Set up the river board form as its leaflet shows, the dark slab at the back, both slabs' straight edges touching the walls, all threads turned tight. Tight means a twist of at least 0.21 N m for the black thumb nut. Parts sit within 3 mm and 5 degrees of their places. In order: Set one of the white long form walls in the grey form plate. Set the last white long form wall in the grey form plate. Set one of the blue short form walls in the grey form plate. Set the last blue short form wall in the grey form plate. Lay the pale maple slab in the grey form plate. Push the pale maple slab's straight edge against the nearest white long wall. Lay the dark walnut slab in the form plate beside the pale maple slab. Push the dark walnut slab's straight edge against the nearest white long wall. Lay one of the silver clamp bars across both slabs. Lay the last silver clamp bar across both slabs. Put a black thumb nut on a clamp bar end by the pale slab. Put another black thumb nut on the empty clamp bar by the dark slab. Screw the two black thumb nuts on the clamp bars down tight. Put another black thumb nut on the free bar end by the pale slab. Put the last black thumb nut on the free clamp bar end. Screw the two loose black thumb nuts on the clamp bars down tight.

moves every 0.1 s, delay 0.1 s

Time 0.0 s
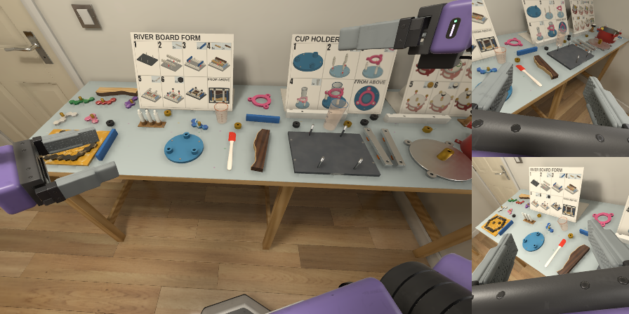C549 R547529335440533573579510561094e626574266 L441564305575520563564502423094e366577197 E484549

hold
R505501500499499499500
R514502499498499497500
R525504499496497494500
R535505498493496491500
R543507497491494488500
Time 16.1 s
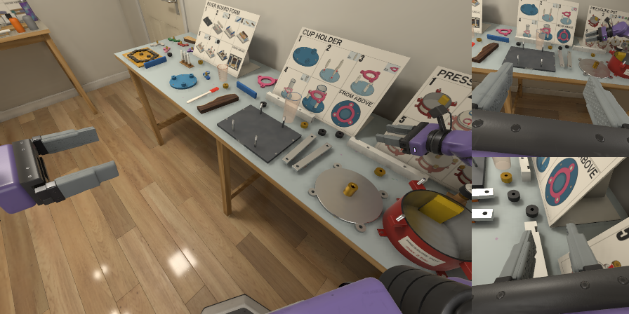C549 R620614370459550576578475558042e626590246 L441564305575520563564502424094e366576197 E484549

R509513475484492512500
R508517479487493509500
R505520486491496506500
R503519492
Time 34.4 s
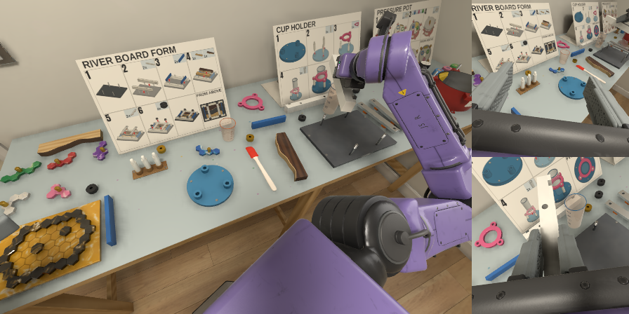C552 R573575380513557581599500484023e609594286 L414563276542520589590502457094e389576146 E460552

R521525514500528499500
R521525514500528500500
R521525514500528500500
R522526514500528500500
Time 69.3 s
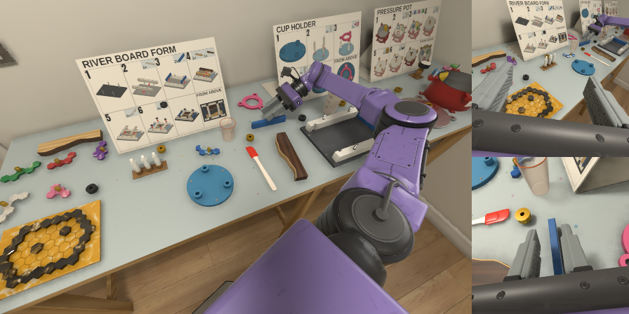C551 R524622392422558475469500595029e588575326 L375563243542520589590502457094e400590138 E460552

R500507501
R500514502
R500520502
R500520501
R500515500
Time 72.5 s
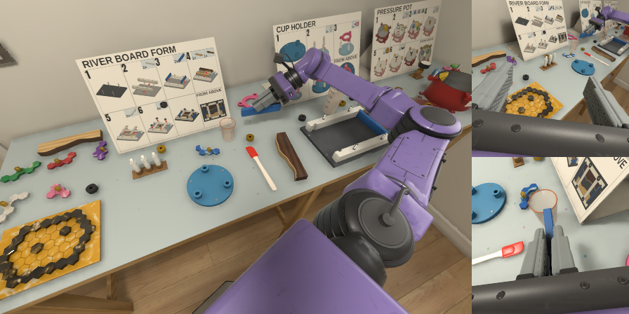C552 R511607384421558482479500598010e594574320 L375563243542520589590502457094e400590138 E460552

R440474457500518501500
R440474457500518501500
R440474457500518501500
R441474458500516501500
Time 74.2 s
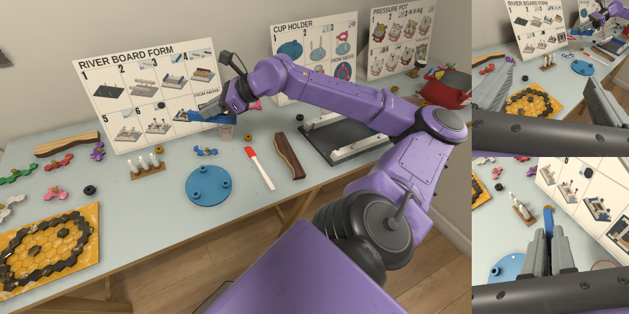C551 R474591358419557510513500599010e594573320 L375563243542520589590502457094e401590137 E460552

R502500501 B500500457
L501500502 B500500448
B500500440
B500500433
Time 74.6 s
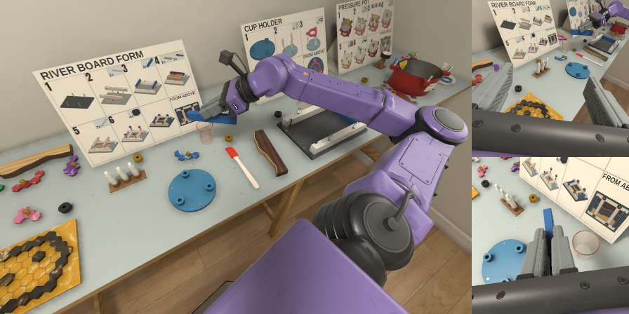C551 R475591358419557510513500599010e593573321 L375563244542520589590502457094e402590135 E460552

R501500500 B500500426
B500500421
R501500500500501500500 B500500417
B500500414
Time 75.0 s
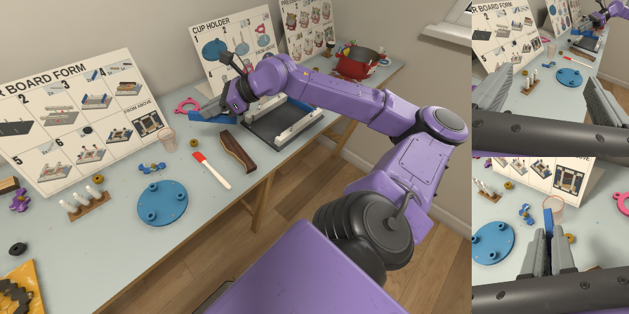C552 R475591358419557510513500599010e596573319 L375563244542520588590502457094e400590138 E460552

B500500412
B500500412
B500500412
L500500500 B500500414
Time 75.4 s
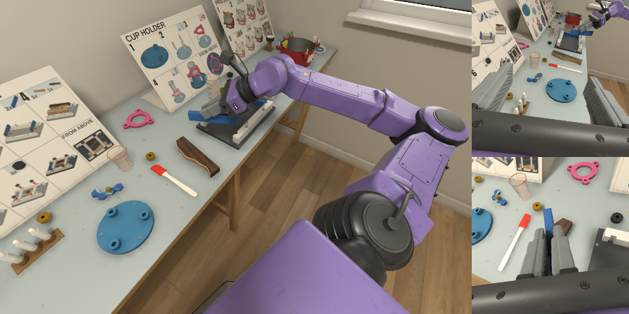C552 R475592358419557511514500599010e592574321 L375563244542520588590502457094e403590134 E460552

B500500416
B500500421
B500500426
B500500433
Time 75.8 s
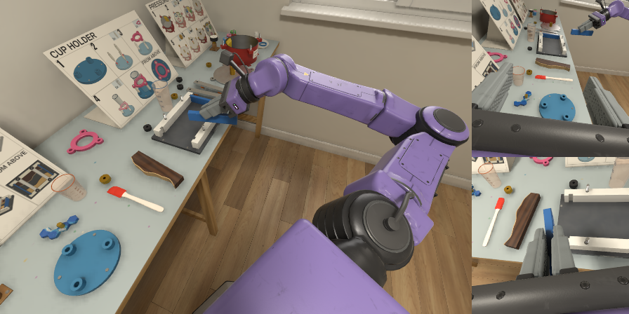C552 R475592358419557511514500599010e593574321 L375563244542520588590502457094e402590135 E460552

B500500439
B500500447
L500500499 B500500456
B500500466
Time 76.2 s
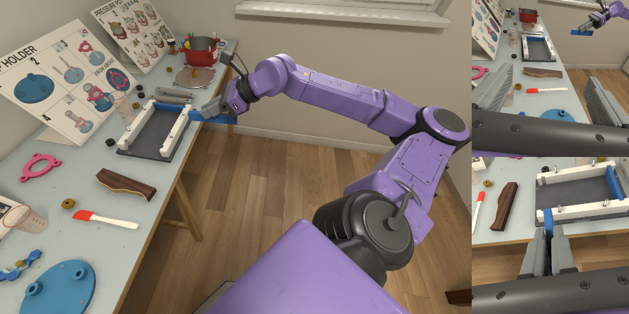C552 R475592358419557511514500599010e595574318 L375563244542520588590502457094e400590138 E460552

R499499499 B500500476
L499500498 B500500486
R498499499500499500500
hold
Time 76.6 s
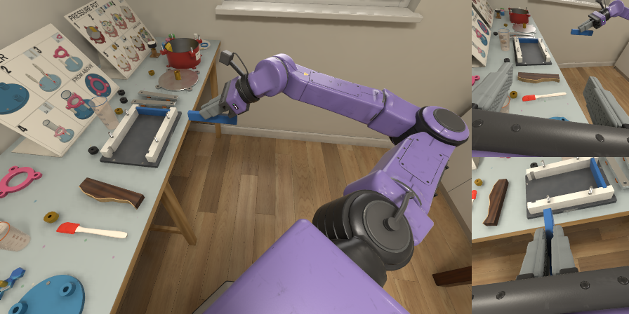C552 R475591358419557511514500599010e595574319 L375563244542520588590502457094e400590137 E460552

hold
hold
hold
R485504499
R468509498
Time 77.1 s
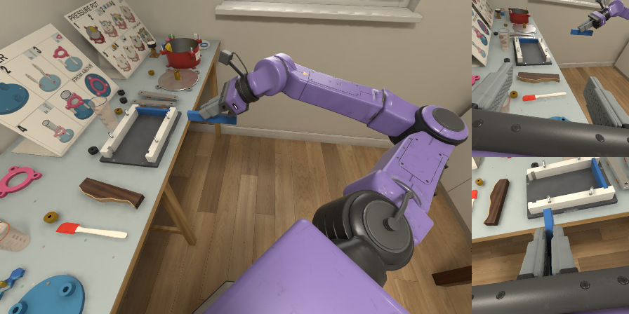C552 R474591358419557510513500599010e595573319 L375563243542520589590502457094e400590138 E460552

R449514497
R437517497
R431519496
R428520495
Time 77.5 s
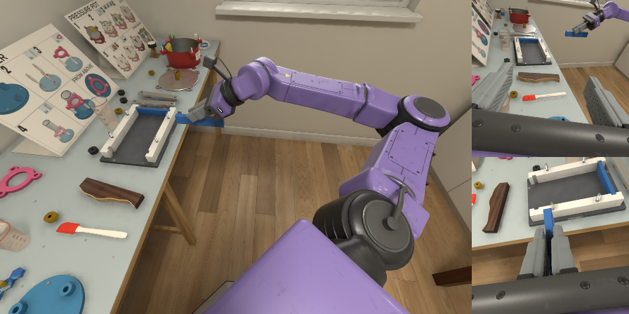C551 R463594357419557510513501599010e587571326 L375563244542520589590502457094e400590138 E460552

R427520495
R426520495
R426520495
R426519495e430500519
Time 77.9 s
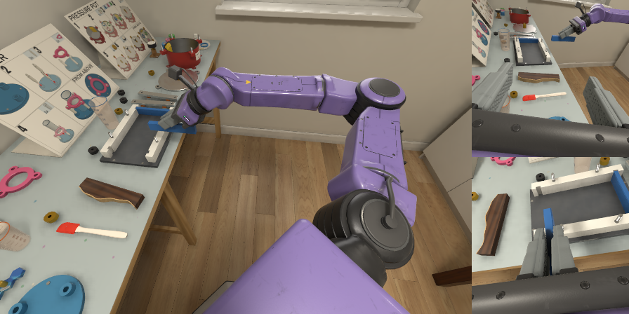C551 R442600356419558510512501599010e569568337 L375563244542520589590502457094e400590138 E460552

R427520495501500500500e429504514
R430520495
R436520496
R445519496
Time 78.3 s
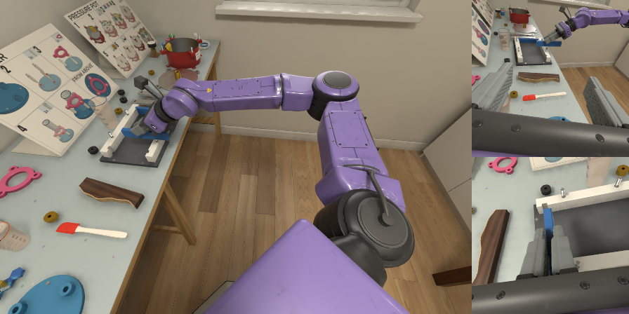C552 R420606355419558510512500599010e548568342 L375563244542520589590502457094e400590138 E460552

R457520497
R468519498
R481520499
R490518500
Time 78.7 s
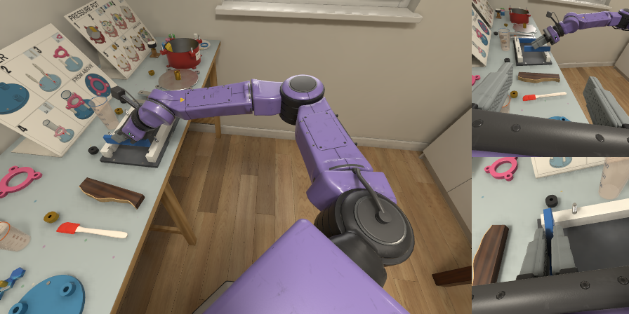C551 R405612354419558510512500599010e533570342 L375563244542520589590502457094e401590138 E460552

R496514500
hold
hold
hold
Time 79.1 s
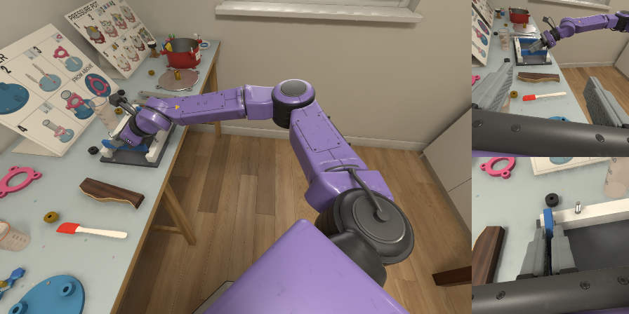C552 R403617354419557510512500599010e530572342 L375563243542520589590502457094e400590138 E460552

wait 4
R501499501
hold
hold
hold
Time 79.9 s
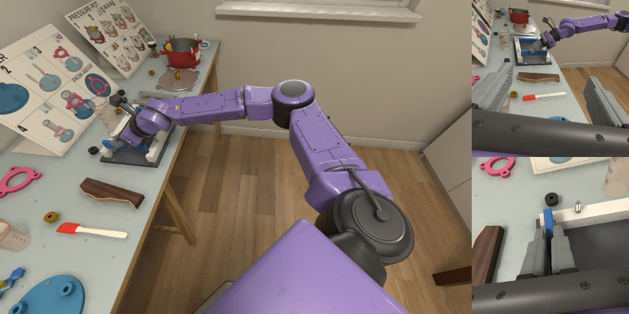C551 R403617354419557510513500599010e530573342 L375563244542520589590502457094e400590138 E460552

hold
R501501500
R501502500
R501504500
R500506500
R500507500
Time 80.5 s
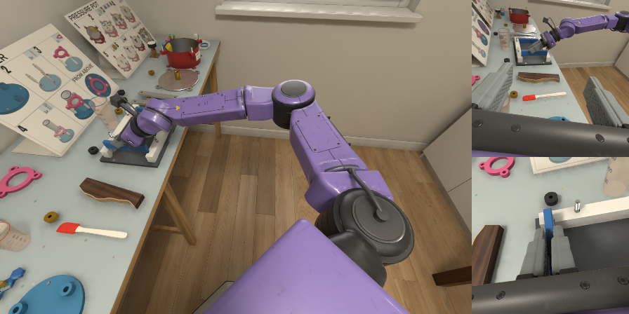C551 R403618354419557510513500599010e530573342 L375563244542520589590502457094e400590138 E460552

R500507500
R500505500
hold
hold
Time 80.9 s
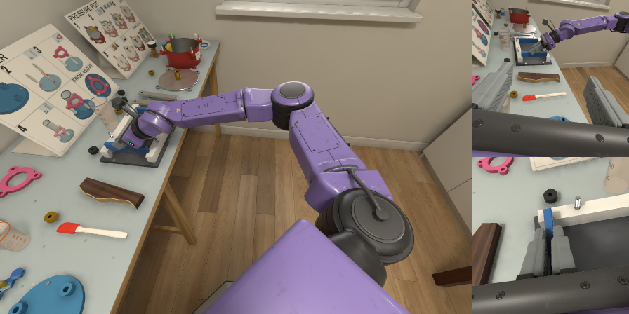C551 R403620354419557510512500599010e530574342 L375563244542520589590502457094e400590138 E460552

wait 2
R501505500
R501510500
R501514500
R500515500
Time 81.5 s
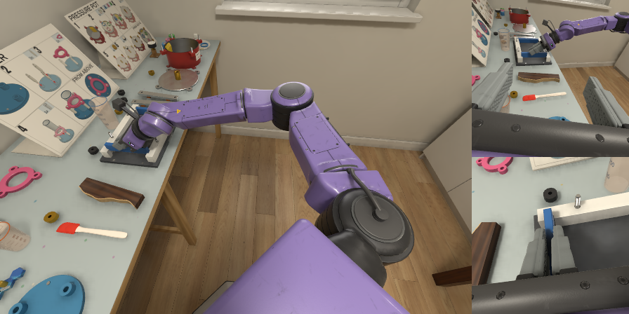C551 R403621354419558510513500599010e530574342 L375563244542520589590502457094e400590138 E460552

R500513500
R500511500
hold
hold
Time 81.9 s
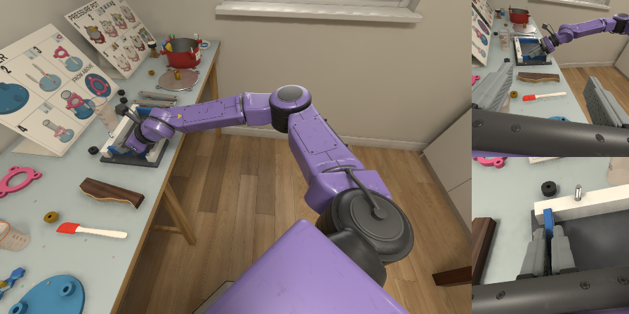C551 R403625354419558510513500599010e530576342 L375563244542520589590502457094e400590138 E460552

hold
hold
hold
R500501499500500501513
hold
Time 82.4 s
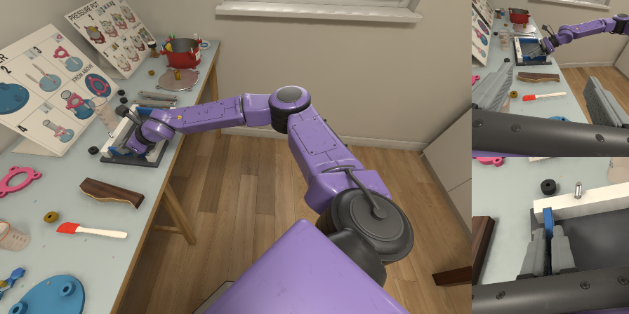C551 R403626354419558510513500599010e529576342 L375563244542520589590502457094e400590138 E460552

hold
hold
R500498500
R500491500
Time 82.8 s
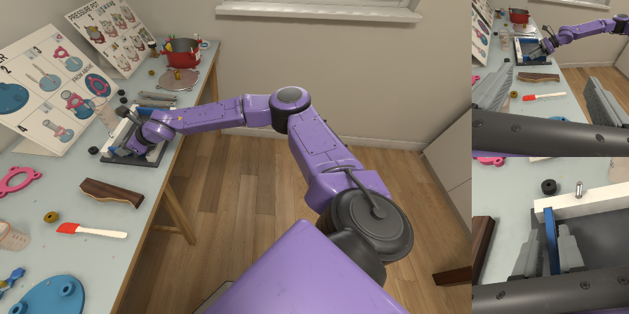C551 R403626354418557510513500599023e530577342 L375563244542520589590502457094e400590138 E460552

R500482499
R499474492500501500500
R497470481500502500540
R494474464500505500540
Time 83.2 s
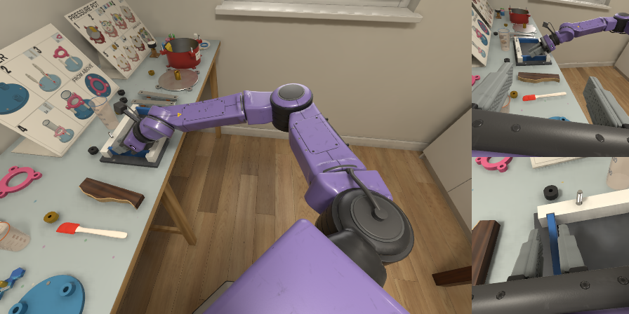C552 R403621353418557511513500599024e530575342 L375563244542520589590502457094e400590138 E460552

R492481449500507501531
R490490438500509501500
R489496434500510502500
R490502437501510502500
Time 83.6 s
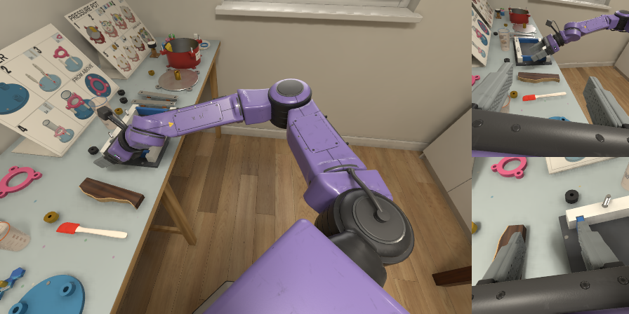C551 R401616339419557516519500598069e528572341 L375563244542520589590502457094e400590138 E460552

R491507444501509502500e472511493 Le500500500
R493514457
R495519469500504501500
R497521482
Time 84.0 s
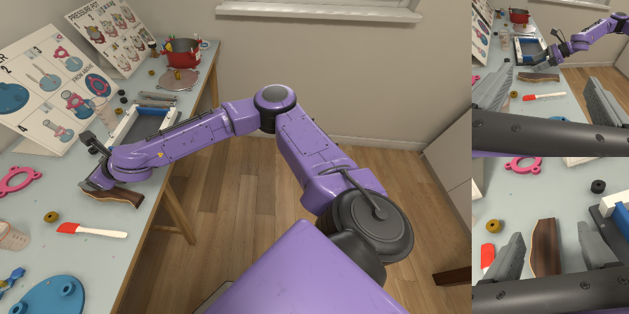C551 R398618323420555523528500596069e520574340 L375563244542520589590502457094e400590138 E460552

R499521491
R500516496
hold
hold
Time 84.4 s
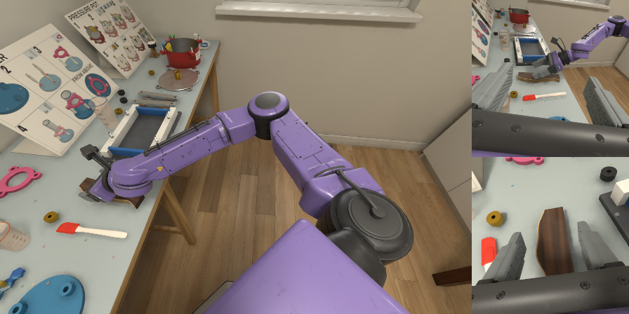C551 R397624319420555524529500596069e517578338 L375563244542520589590502457094e400590138 E460552

hold
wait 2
R499507499500501500500
R499514499
R499519498
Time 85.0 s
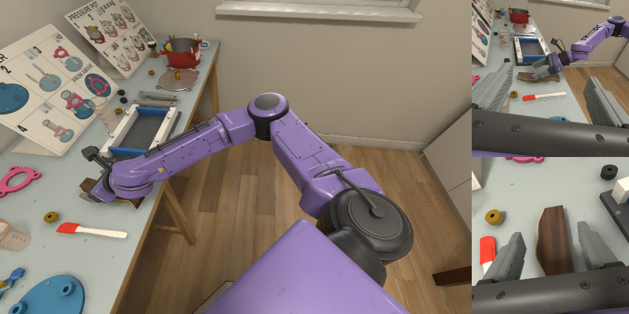C551 R397625319420555524529500596069e517579338 L375563244542520589590502457094e400590138 E460552

R500519499
R500514499
hold
hold
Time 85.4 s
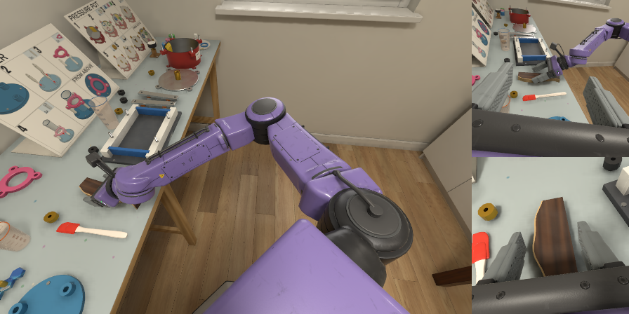C551 R397630319420555525530500595069e516582338 L375563244542520589590502457094e400590138 E460552

R500501500500500500460
R500500500500500500460
R500500500500500500460
R500500500500500500490
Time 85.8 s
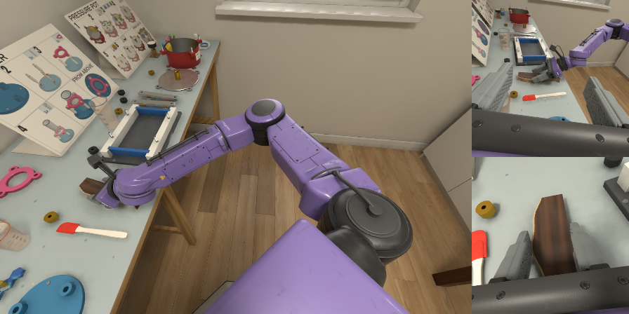C551 R397631319420555525530500595051e516582338 L375563244542520589590502457094e400590138 E460552

R500499500500500500490
R500494500500500500490
R500487500
R500479500
R500473500
R501470500
